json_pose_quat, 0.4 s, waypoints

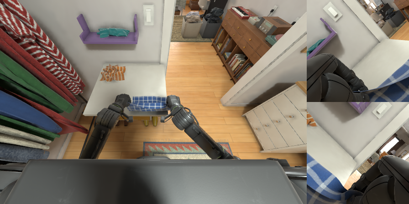R 443 -88 955, 39 5 -92, 91 11 39, 0, tips 13 31 105, 19 41 105, 4 39 106, -11 39 102, -23 75 92. L 440 142 970, 39 -6 -92, -91 13 -39, 0, tips 13 -31 105, 18 -43 106, 4 -40 106, -10 -38 102, -24 -60 91. Base. Head 0 57. Camera 122 1 1470, 54 0 -84, 0 -100 0
{"right": {"position": [0.443, -0.088, 0.955], "rotation": [0.131, 0.650, 0.733, 0.150], "gripper": 0.000, "thumb": [0.013, 0.031, 0.105], "index": [0.019, 0.041, 0.105], "middle": [0.004, 0.039, 0.106], "ring": [-0.011, 0.039, 0.102], "little": [-0.023, 0.075, 0.092]}, "left": {"position": [0.440, 0.142, 0.970], "rotation": [0.131, -0.642, 0.740, -0.152], "gripper": 0.000, "thumb": [0.013, -0.031, 0.105], "index": [0.018, -0.043, 0.106], "middle": [0.004, -0.040, 0.106], "ring": [-0.010, -0.038, 0.102], "little": [-0.024, -0.060, 0.091]}, "base": [0.000, 0.000, 0.000], "head": [0.001, 1.000]}

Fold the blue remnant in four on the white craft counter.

{"right": {"position": [0.422, -0.087, 0.934], "rotation": [0.126, 0.652, 0.734, 0.145], "thumb": [0.014, 0.045, 0.099], "index": [0.017, 0.033, 0.102], "middle": [0.004, 0.035, 0.103], "ring": [-0.011, 0.040, 0.102]}, "left": {"position": [0.418, 0.143, 0.950], "rotation": [0.123, -0.643, 0.742, -0.144], "thumb": [0.014, -0.047, 0.099], "index": [0.017, -0.035, 0.102], "middle": [0.004, -0.034, 0.103], "ring": [-0.010, -0.039, 0.102], "little": [-0.023, -0.060, 0.091]}}
